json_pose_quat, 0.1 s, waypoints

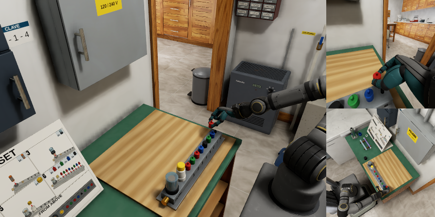R 420 -173 918, 44 54 -72, 75 -66 -3, 8, tips 13 24 104, 13 52 105, 6 37 53. Base. Camera 113 639 1579, 47 -68 -57, -83 -55 -2
{"arm": {"position": [0.420, -0.173, 0.918], "rotation": [0.168, -0.846, -0.379, -0.336], "gripper": 0.008, "thumb": [0.013, 0.024, 0.104], "index": [0.013, 0.052, 0.105], "middle": [0.006, 0.037, 0.053]}, "base": [0.000, 0.000, 0.000]}

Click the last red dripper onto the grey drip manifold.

{"arm": {"position": [0.398, -0.180, 0.914], "rotation": [0.171, -0.844, -0.381, -0.337], "gripper": 0.000, "thumb": [0.015, 0.036, 0.101], "index": [0.015, 0.040, 0.101]}, "base": [0.000, 0.000, 0.001]}
